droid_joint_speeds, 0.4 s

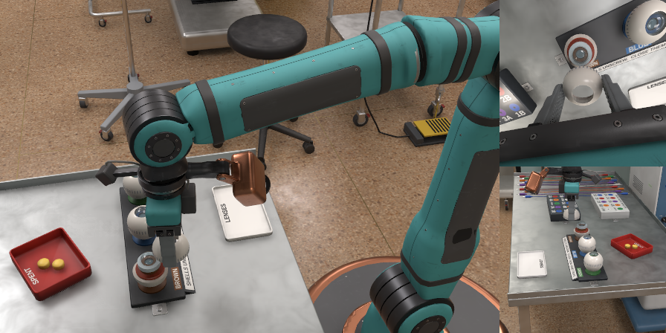R joints 17 -9 108 0 81 -166, 535 -145 968, -1 0 -100, -51 -86 0, 57. Camera 807 457 1655, -45 -64 -63, -82 57 1

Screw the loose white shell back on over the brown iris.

[0.03, 0.10, 0.01, 0.00, -0.10, 0.01, 0.56]
